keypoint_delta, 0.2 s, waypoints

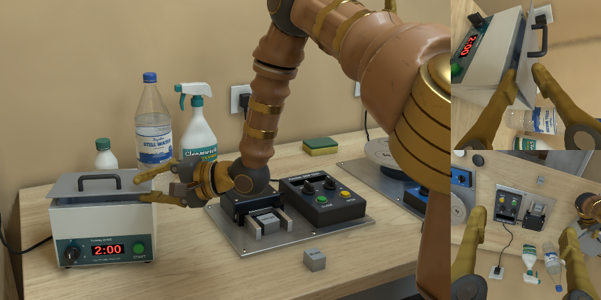R 234 123 814, 0 100 0, -92 0 -39, 100. L -151 412 787, -91 26 31, -25 -97 8, 18. Camera 1483, 0 39 92, 100 0 0

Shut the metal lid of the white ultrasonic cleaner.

R500499500499501499499500499 L512504491502504500500496501
